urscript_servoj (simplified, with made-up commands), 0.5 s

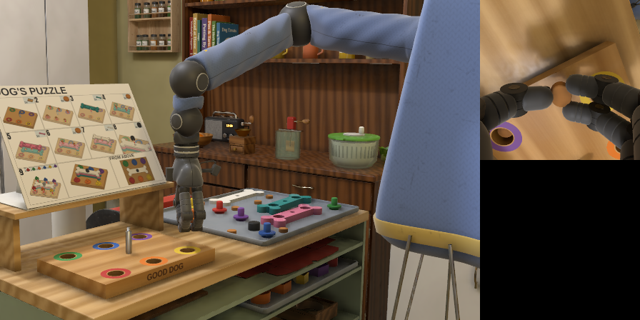R joints 101 14 -112 105 -69 5 34, 685 58 947, 0 -1 -100, -83 56 -1, 10, tips 0 -18 158, 15 15 160, -15 14 160. Torso joints 766. Base. Camera -245 1116 1338, 58 -80 -15, -81 -59 1
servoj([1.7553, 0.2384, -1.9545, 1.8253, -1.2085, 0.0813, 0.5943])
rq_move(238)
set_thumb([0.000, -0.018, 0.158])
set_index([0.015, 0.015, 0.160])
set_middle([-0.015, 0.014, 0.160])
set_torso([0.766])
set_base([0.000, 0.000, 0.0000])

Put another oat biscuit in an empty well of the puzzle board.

servoj([1.7250, 0.0491, -1.9114, 1.7228, -1.2251, 0.0968, 0.7142])
rq_move(255)
set_thumb([0.000, -0.014, 0.156])
set_index([0.015, 0.010, 0.157])
set_middle([-0.015, 0.010, 0.158])
set_torso([0.767])
set_base([0.000, 0.000, -0.0001])
